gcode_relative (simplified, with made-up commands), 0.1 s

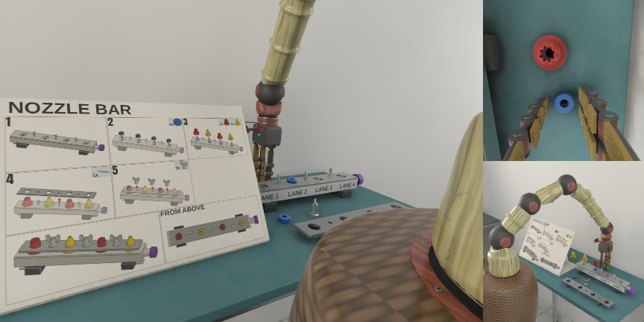R 690 -120 28, 1 0 -100, 100 10 1, 41. Base. Camera 0 247 289, 89 -37 -25, -37 -93 6

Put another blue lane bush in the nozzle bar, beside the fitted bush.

G91 G1 X0.0 Y0.0 Z0.0 A0.0 B0.0 C0.0 S16.5
